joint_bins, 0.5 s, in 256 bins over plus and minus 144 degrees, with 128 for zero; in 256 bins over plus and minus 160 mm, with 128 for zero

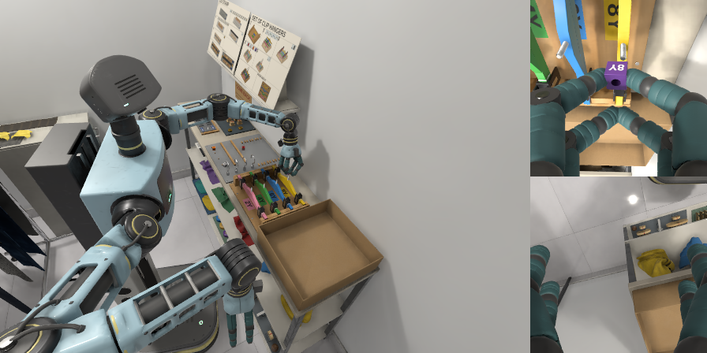R joints 47 117 -39 137 -69 85 117, 290 -376 214, 0 0 -100, 0 100 0, 112, tips 19 -66 131, 19 66 131, -19 66 131, -19 -66 131. L joints 88 38 -88 71 -80 77 49, 594 174 140, 8 -29 -96, 96 30 -1, 9, tips 19 11 128, 19 -14 131, -19 -4 127, -19 4 127. Torso joints 682. Base. Camera 260 -618 874, 20 71 -67, 98 -20 7

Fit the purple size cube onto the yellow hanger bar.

128 128 128 128 128 128 128 255 128 128 128 128 128 128 128 128 128 128 128 128 128 128 128 127 128 128 128 0 128 129 129 128 127 127 128 128 128 128 128 128 128 128 128 128
